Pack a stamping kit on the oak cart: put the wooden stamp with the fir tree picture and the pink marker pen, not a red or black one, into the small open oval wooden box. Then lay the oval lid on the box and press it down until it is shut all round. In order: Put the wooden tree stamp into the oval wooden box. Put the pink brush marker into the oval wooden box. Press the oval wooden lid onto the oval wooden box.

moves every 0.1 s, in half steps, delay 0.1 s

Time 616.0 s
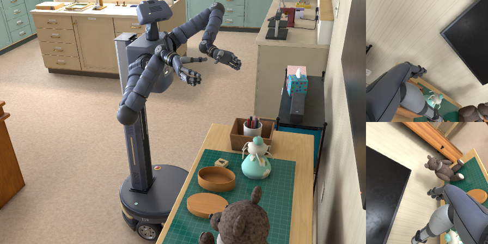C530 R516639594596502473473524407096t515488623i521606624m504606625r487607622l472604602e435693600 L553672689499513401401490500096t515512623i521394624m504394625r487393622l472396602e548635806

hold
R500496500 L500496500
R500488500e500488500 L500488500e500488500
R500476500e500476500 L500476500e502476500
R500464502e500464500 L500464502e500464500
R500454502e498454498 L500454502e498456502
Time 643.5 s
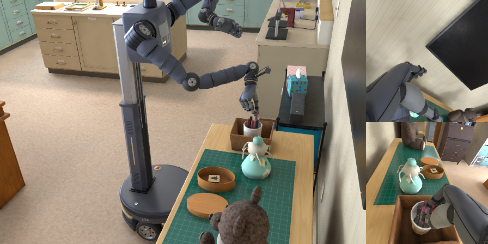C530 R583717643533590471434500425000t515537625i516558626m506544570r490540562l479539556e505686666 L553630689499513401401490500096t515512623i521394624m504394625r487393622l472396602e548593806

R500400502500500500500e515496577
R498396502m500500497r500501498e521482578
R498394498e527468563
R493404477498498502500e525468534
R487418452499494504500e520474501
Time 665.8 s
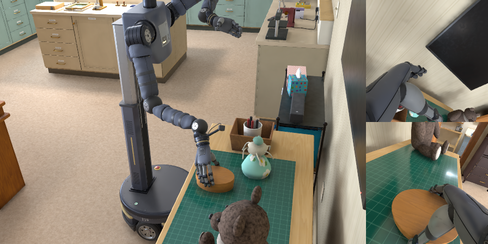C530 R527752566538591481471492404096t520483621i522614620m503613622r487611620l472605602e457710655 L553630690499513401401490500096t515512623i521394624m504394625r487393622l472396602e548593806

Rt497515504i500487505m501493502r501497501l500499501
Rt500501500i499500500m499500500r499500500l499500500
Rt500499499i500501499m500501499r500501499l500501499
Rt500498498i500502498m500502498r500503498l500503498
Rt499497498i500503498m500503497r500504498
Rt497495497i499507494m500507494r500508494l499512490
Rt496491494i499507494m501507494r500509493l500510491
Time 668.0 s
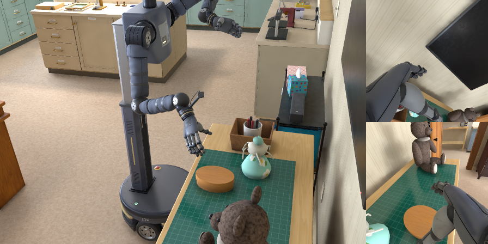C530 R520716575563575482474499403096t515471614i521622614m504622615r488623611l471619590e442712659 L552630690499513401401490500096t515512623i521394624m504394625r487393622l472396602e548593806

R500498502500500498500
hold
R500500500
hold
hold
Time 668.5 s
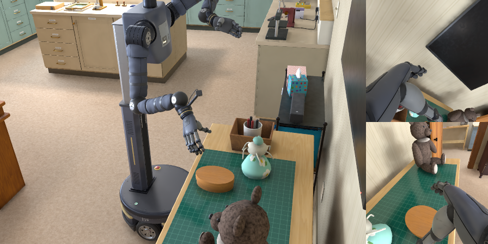C530 R520715576565574483474500403096t515471614i521622614m504622615r488623611l471619590e439712659 L553630689499513401401490500096t515512623i521394624m504394625r487393622l472396602e548593806

hold
hold
hold
hold
hold
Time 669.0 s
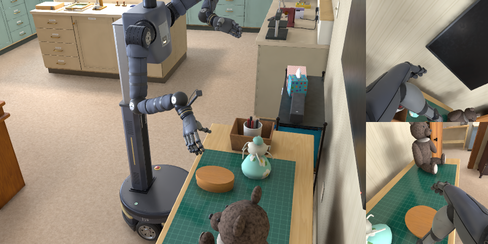C530 R519715576565574483474500403096t515471614i521622614m504622615r488623611l471619590e439712659 L553630689499513401401490500096t515512623i521394624m504394625r487393622l472396602e548593806

hold
hold
hold
hold
hold
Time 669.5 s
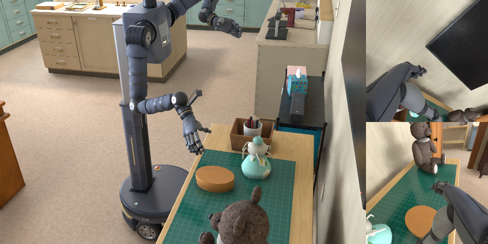C530 R519715576565574483474500403096t515471614i521622614m504622615r488623611l471619590e439712659 L553630689499513401401490500096t515512623i521394624m504394625r487393622l472396602e548593806

done
